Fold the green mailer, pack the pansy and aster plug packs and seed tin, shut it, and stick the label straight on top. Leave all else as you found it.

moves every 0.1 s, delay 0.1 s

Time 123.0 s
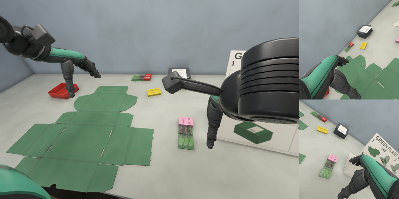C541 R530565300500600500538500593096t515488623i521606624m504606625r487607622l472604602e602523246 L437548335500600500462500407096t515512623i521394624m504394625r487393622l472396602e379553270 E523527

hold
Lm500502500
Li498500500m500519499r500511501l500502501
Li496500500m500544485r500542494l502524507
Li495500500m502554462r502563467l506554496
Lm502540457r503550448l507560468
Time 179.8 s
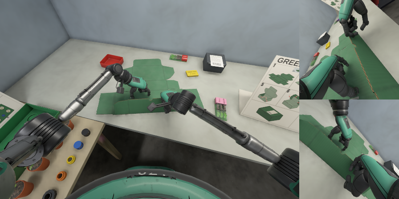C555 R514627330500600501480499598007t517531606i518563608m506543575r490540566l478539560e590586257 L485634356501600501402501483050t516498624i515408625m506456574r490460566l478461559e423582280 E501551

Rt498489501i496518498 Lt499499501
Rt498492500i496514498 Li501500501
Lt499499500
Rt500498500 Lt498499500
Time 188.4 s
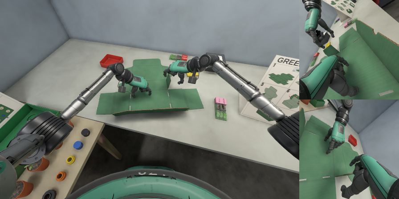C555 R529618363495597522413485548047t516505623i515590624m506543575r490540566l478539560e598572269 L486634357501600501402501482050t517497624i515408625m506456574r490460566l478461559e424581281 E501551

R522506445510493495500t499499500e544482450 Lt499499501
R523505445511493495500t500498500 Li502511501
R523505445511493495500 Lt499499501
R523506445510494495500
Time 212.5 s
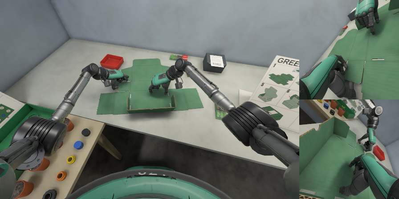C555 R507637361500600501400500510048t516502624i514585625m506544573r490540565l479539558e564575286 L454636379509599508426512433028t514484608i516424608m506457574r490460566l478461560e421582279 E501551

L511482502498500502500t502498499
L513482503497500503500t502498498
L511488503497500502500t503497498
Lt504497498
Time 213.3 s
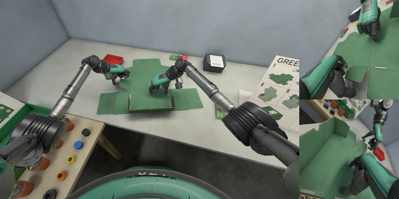C555 R507637361500600501400500510047t515502624i514585625m506544573r490540565l479539558e564575287 L457628379505600505426507433027t516482606i516424608m506457574r490460566l478461560e421580281 E501551

L527487504498500502500
L536485504500500500500
L538493504502500497500
L538504504503501496500
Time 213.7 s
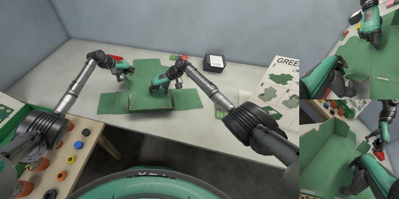C555 R507637361500600502400500510047t515502624i514586625m506544573r490540565l479539558e564575287 L467621380505600505426508434025t518480605i516424608m506457574r490460566l478461560e424580283 E501551

L536513505503502496500
L535520504504502495500t499503501
L534522504504503494500t498503501e513503501
L529525502504503495500e511501502
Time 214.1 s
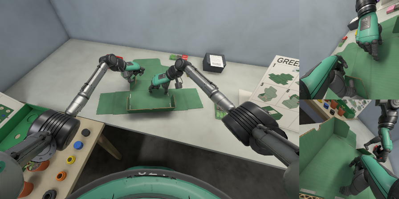C555 R507637361500600501400500510047t516503624i514586625m506544573r490540565l479539558e564575286 L482627381512599510424516437026t518482606i516424608m506457574r490460566l478461560e431581284 E501551

L521528502504503496500t499501500
L512520502t499501500
L503506502
L492482502499498502500
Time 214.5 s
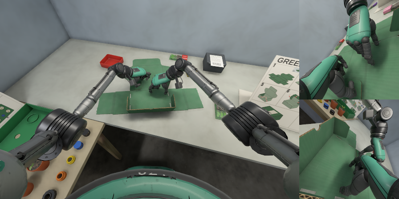C555 R507637361500600501400500510047t516503624i514586625m506544573r490540565l479539558e564575286 L488634382516598513423521439028t516483607i516424608m506457574r490460566l478461560e435581284 E501551

L482464501497497504500t499500500
L471458501496496504500
L464463500496497503500
L457475494497498502500
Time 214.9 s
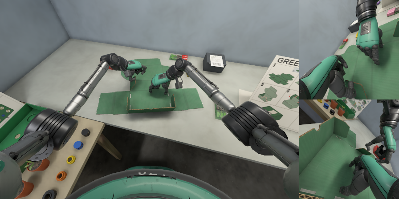C555 R507637361500600501400500510047t516502624i514586625m506544573r490540565l479539558e564575286 L477619381510599510425514435028t516483607i516424608m506457574r490460566l478461560e426580284 E501551

L454487486498500501500t501500500
L454499477498502501500
L456505471499503501500
L457509468499504501500
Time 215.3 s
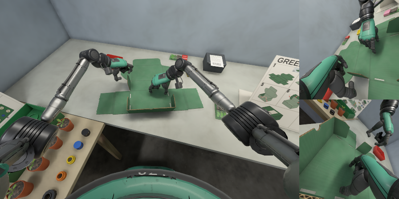C555 R507637361500600501400500510048t516502624i514586625m506544573r490540565l479539558e564575286 L459615372509599509424512436028t516483607i516424608m506457574r490460566l478461560e412581275 E501551

L457510467498504500500
L458512468498504500500
L460517469499504500500
L463525471499504500500
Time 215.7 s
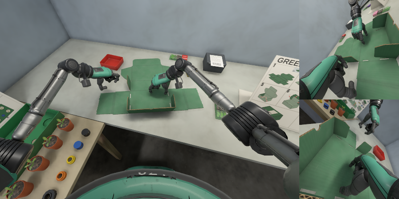C555 R507637361500600501400500510048t516502624i514586625m506544573r490540565l479539558e564575286 L441620358509599507421512440028t516483607i516424608m506457574r490460566l478461560e400582261 E501551

L466531474499504500500
L471534479499503501500
L476533483499502501500
L486529491
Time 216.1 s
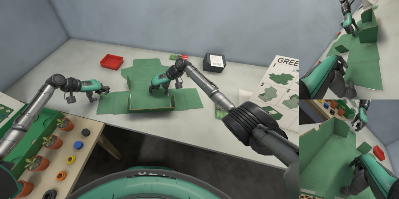C555 R507637361500600501400500510048t516502624i514586625m506544573r490540565l479539558e564575286 L429633348509599507418511444028t516483607i516424608m506457574r490460566l478461560e396583251 E501551

L496524497
L507515501
L513507502
L511503503
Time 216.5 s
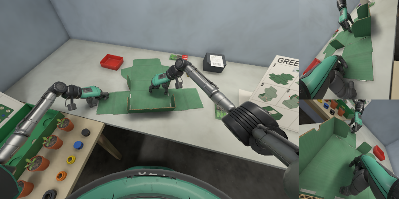C555 R507637361500600501400500510048t516502624i514586625m506544573r490540565l479539558e564575286 L430639347509599506418511444027t516483607i516424608m506457574r490460566l478461560e397584251 E501551

Lt500499500
L503503502
hold
L503502502
L503498502t501498499
L502494502500501499500
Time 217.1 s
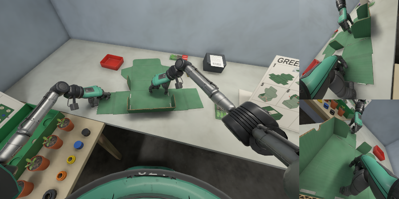C555 R507637361500600501400500510048t515502624i514586625m506544573r490540565l479539558e564575286 L431639347508599506418510444028t515484607i516424608m506457574r490460566l478461560e397584251 E501551

L498496502
L495501502500500500500t502497499
L495506502499500501500
L498507502498500502500t500501500
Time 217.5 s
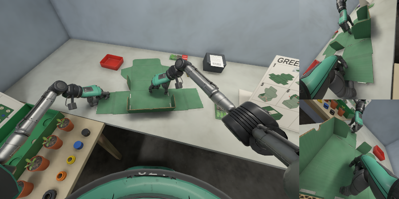C555 R507637361500600501400500510047t516502624i514586625m506544573r490540565l479539558e564575286 L429638347509599506417511445026t517481606i516424608m506457574r490460566l478461560e397584251 E501551

L505505502
L509501502
L508496502501500498500
L505490502502500497500
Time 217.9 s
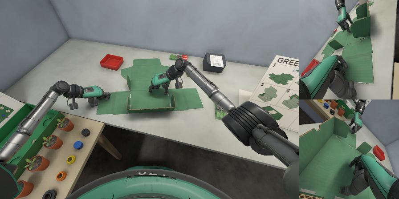C555 R507637361500600501400500510048t516502624i514586625m506544573r490540565l479539558e564575286 L431639347507600505417508445028t515483607i516424608m506457574r490460566l478461560e397584252 E501551

L506484502501501498500
L509481502500503500500
L512479502498506502500t502498499
L514479502497508503500t502497499
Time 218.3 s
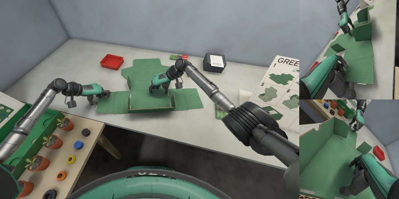C555 R507637361500600501400500510048t516502624i514585625m506544573r490540565l479539558e564575286 L432632347508599506416510447029t515485607i516424608m506457574r490460566l478461560e396582253 E501551

L512487502
L507495502t502497499
Lt502496498
hold
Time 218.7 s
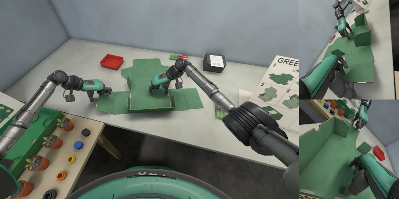C555 R507637361500600501400500510048t516502624i514586625m506544573r490540565l479539558e564575286 L435627347506600504412507452028t515484607i516424608m506457574r490460566l478461560e396581255 E501551

L504502502500500500500
hold
hold
L514495502499505501500
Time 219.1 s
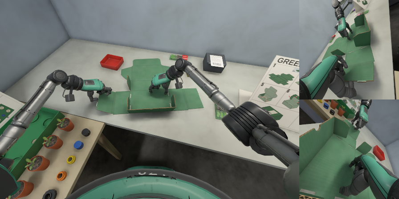C555 R507637361500600501400500510048t515502624i514586625m506544573r490540565l479539558e564575286 L434627347506600504412507453027t516482606i516424608m506457574r490460566l478461560e396581255 E501551

L523487501498509502500
L530485501499511500500
L532489501500512498500
L534494500500515498500
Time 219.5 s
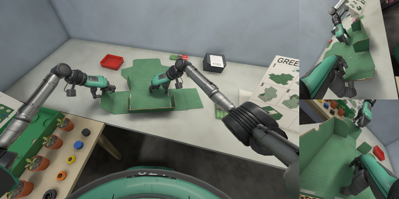C555 R507637361500600501400500510048t515502624i514586625m506544573r490540565l479539558e564575287 L443620347505600502406505466025t517481606i516424608m506457574r490460566l478461560e397580260 E501551

L531498500500517498500
L510506499500513497500
L487511499501507495500t500501501
L472513498501503494500t500502501
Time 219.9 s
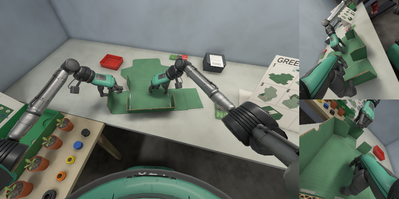C555 R507637361500600501400500510047t516503624i515586625m506544573r490540565l479539558e563575286 L447621345509600502402509483025t517480606i516424608m506457574r490460566l478461560e400581263 E501551

L470513498501502494500
L472516499500501495500t499502501
L475516500500500496500t499501500
L484511501
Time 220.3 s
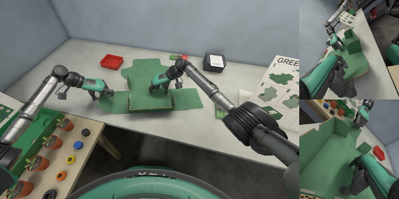C555 R507637361500600501400500510048t516502624i514586625m506544573r490540565l479539558e564575286 L436627345517599503403517485027t517483607i516424608m506457574r490460566l478461560e398581261 E501551

L494505501
hold
hold
L496506501t501495500i501505500
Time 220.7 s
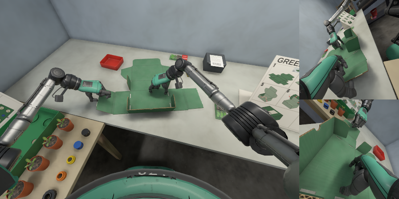C555 R507637361500600501400500510048t516502624i514586625m506544573r490540565l479539558e564575286 L435628344517598503403517485027t516483606i516424608m506457574r490460566l478461560e398581261 E501551

L493509501
L494508501t500496500i500505500
Lt500498500i501505500
Li501505500
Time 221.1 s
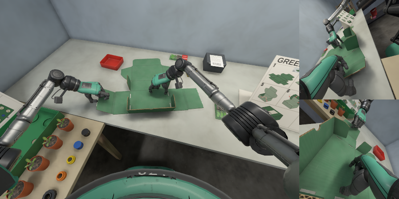C555 R507637361500600501400500510048t516502624i514586625m506544573r490540565l479539558e564575286 L433630344517598503403517485019t517478606i517430608m506457574r490460566l478461560e398581260 E501551

Lt500499500i500505500
Lt500496500i500505500
Li500505500
Lt501496500i501505500
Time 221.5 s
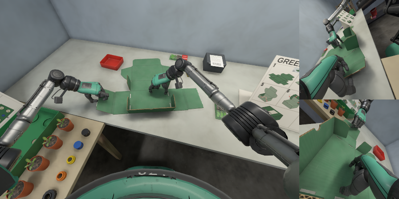C555 R507637361500600501400500510048t516502624i514586625m506544573r490540565l479539558e564575286 L433630344517598503403517485012t517474607i518437608m507457574r490460566l478461560e398581260 E501551

Lt501496500i501505500
Lt501496500i501505500
Lt500496500i500505500
Lt500496500i500505500
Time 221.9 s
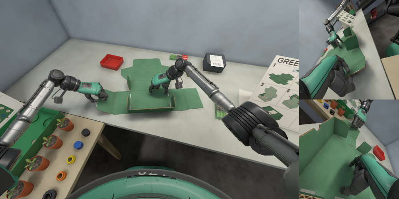C555 R507637361500600501400500510048t516502624i514586625m506544573r490540565l479539558e564575286 L433630344517598503403517485005t518470607i519443608m507457574r490460566l478461560e398581260 E501551

Lt500500499i500501499
Lt501492496i502507495m500500498r500500498l501499498
Lt502485491i503514490m500500497r500500497
Lt502481490i503517489m500500497l501499497
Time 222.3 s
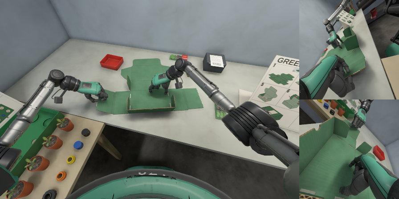C555 R507637361500600501400500510048t516502624i514586625m506544573r490540565l479539558e564575286 L433630344517598503403518485001t518467606i520445606m507457572r490460564l479461558e398581260 E501551

L499502502i503515491m500500497r500500497
Lt502481489i502515493m500500497r500500497l500500498
Lt502481488i502513495m500500497r500500497l500500498
L500502502m500500497r500500497l500500498
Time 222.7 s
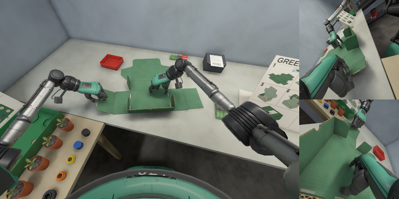C555 R507637361500600501400500510048t516502624i514586625m506544573r490540565l479539558e564575286 L433630344518598503403518485000t518467607i520448604m507457568r490460561l479460556e398581261 E501551

Lt502480486m500500497l500499498
L502500502m500500497r500499497l500499498
L510491503499500502500
L519481504499500504500m500499498l500499498
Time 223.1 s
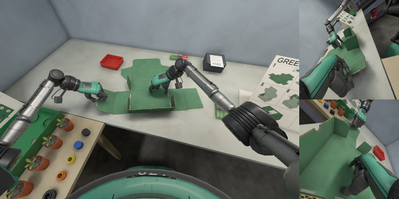C555 R507637361500600501400500510048t516502624i514586625m506544573r490540565l479539558e564575286 L434628344517599503403517485000t518466607i520448605m507457565r490459558l479459553e398580261 E501551

L525476504499500507500r499499498
L527476504498500509500
L527476504497500511500
L528476505497500512500t502484489m500499499r500499499l500500499
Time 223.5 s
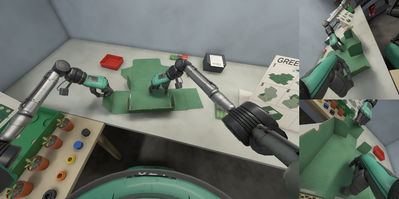C555 R507637361500600501400500510048t516502624i514586625m506544573r490540565l479539558e564575286 L444619345505600501401505485000t518463605i520448606m507456564r490458556l478458552e398579264 E501551

L529478505498500513500t502482488i503517490
L531480505498500514500
L532482504497500515500t503481488
L534484504497500515500
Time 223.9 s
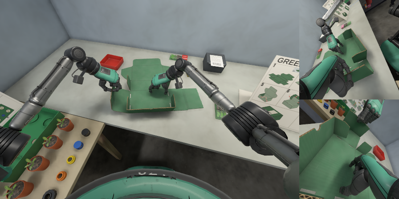C555 R507637361500600501400500510048t516502624i514586625m506544573r490540565l479539558e564575286 L455610346486599498402485485000t518463605i520449608m507455563r490457555l478458551e403576273 E501551

L536488505497500515500
L537492505497500515500i504517487
L537497505498500513500
L536502505498501511500
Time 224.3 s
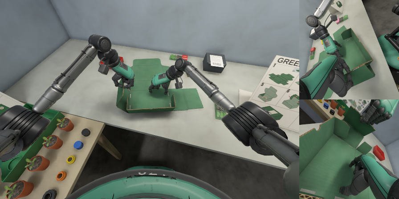C555 R507637361500600501400500510048t516502624i514586625m506544573r490540565l479539558e564575286 L469606347465594495408465485000t518463605i519449608m507455563r490457555l478458551e414573285 E501551

L536506505498501509500
L533506504498500508500
L521505504
hold
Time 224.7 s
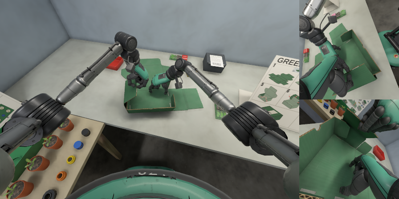C555 R507637361500600501400500510048t516503624i514586625m506544573r490540565l479539558e563575286 L481606347454589493412454486000t518463605i519448609m507455563r490457555l478458551e426571291 E501551

L500503502
hold
hold
L489501502500500496500t502488494i503513491
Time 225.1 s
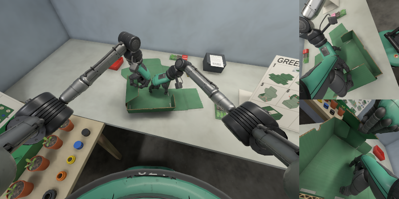C555 R507637361500600501400500510048t516502624i514586625m506544573r490540565l479539558e564575286 L481607347455589493412454486000t518462605i519448609m507455563r490457555l478458551e426571291 E501551

L479498501500500494500t501497499i501504498
L472497500501501492500t500501500i500499500
L472497500501501492500
L471497500501500491500t500502499i500498500
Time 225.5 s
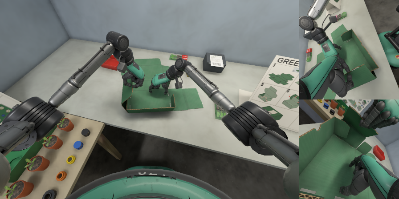C555 R507637361500600501400500510048t516502624i514586625m506544573r490540565l479539558e564575286 L472605347463593495408462485000t518464605i519448609m507455563r490457555l478458551e417573286 E501551

L470497500500500491500t500503500i500497500
L470495500500500491500t500507501i499491500m500501503r500501502l500501501
L472491500501500492500t499513501i498486499m500501506r500502506l501503503
L477481500500500495500t499515501i498483499r500501505l501502505
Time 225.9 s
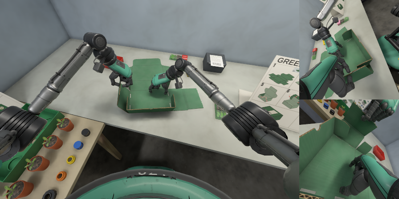C555 R507637361500600501400500510048t516502624i514586625m506544573r490540565l479539558e564575286 L461602346475597497404474485010t517472606i518438609m507456566r490459558l478460552e407573280 E501551

L482474501t498514503i498485499m500500506r500501503
L490480502t499508502m500500505r500501505
Lt499502500m500501505r500501505l500499503
L500500502t500498499
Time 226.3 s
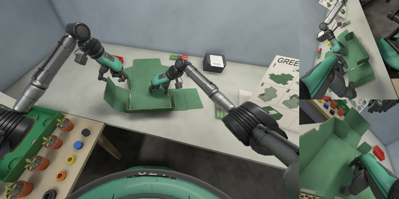C555 R507637361500600501400500510048t516502624i514586625m506544573r490540565l479539558e564575286 L456595346476597497404476485030t516485608i516424608m507456573r490460564l478461556e404571280 E501551

Ll500500502
R502512498m500500501 L501502505501500500500
R501505498t499500500i501505500 L504511518504500499500l501500501
R500497497500500500500t500497500i501508500l500500501 L507520532508501497500l501500501
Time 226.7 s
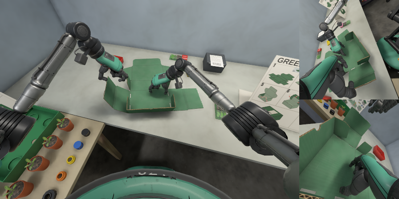C555 R507637361500600501400500510048t515503624i514588625m506544573r490540565l479539558e564575286 L456596348477597499404477484027t516483607i516424608m507457574r490460566l478460558e405571280 E501551

R497492493502502499500t500495500i501508500m500500501r500500501 L509525539510502496500
R495489487503503499500 L509525539512502496500l500501501
R494492480503504498500 L509525538512502497500
R494496477503504498500 L509524538512502497500
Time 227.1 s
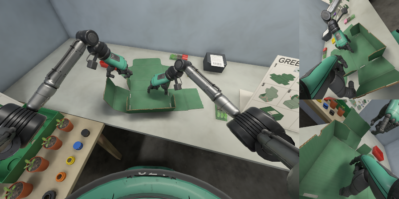C555 R506634356502600504401502514057t515498624i515595625m506544574r490540566l479539559e569579281 L460606364482598513403484484027t516483607i516424608m507457574r490460566l479461560e411572283 E501551

R493499477503504497500 L509525540512502496500
R494502478503504497500 L509525539512502496500
R495505482503504498500 L507521532511501497500
R496510486502503499500 L505515522508501498500
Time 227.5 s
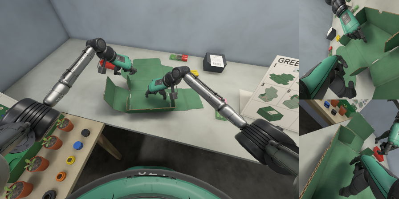C555 R503634347506599509402505520057t515498624i515595625m506544574r490540566l479539559e575583274 L464616380488595527402491485027t516483607i516424608m507457574r490460566l479461560e420572287 E501551

R498515492 L503508512
R499518497
R501515500i500501500 L500501501501500500500
R501515500
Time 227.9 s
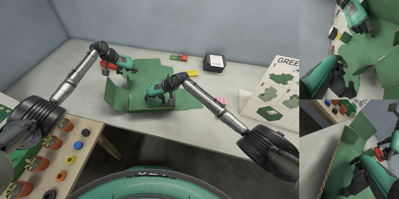C555 R502637346504599511402502521056t515498624i514594625m506544574r490540566l479539559e574584273 L465617383489594531401493485027t516483607i516424608m507457574r490460566l479461560e421572289 E501551

Ri501502500
hold
Ri501503500
Ri501504500
hold
Ri501505500 L499501502
hold
